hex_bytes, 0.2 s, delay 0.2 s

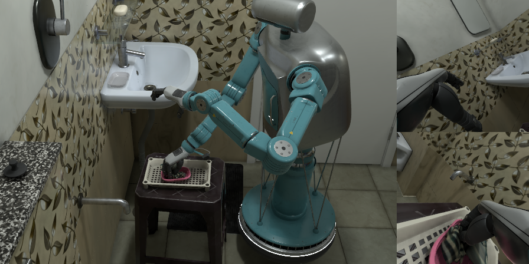R -111 1274 1484, -19 98 -8, -91 -21 -37, 0, tips 12 37 125, 22 48 125, 5 50 126. L -103 861 1386, -33 82 46, 78 52 -36, 91, tips 15 6 124, 21 -100 126, 4 -100 126. Base. Camera 1849, 0 58 82, 100 -1 0

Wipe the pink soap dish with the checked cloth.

8077347D4800800800FF48008008008008008008008008008008008008008008000ED800800800800800800800800800800800800
